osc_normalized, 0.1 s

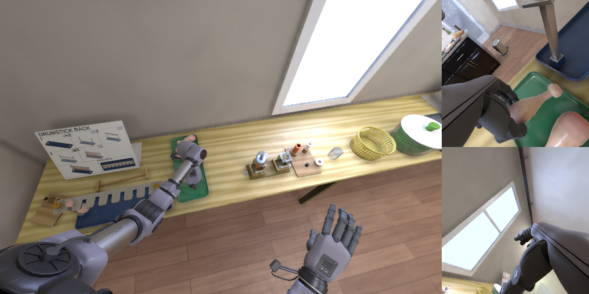R 448 -164 414, 89 -5 -45, 45 0 89, 96, tips 15 -12 123, 26 105 124, 5 106 125, -16 106 122, -40 102 103. L 423 351 72, 21 8 -97, 75 62 22, 38, tips 15 -20 125, 23 -73 126, 5 -72 125, -11 -40 60, -27 -38 55. Base. Camera 218 39 938, 45 30 -84, 55 -83 0

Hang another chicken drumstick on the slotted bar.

[0.000, 0.000, 0.000, 0.000, 0.000, 0.000, -1.00, 0.000, 0.000, 0.000, 0.000, 0.000, 0.000, 0.000, 0.000, 0.000, 0.000, 0.000, 0.000, 0.000, 0.000, 0.000, -0.129, -0.082, 0.027, 0.092, -0.010, -0.035, 0.52, 0.000, 0.000, 0.000, 0.000, 0.000, 0.000, 0.000, 0.000, 0.000, 0.000, 0.000, 0.000, 0.000, -0.003, -0.006, 0.000, 0.000, 0.000]
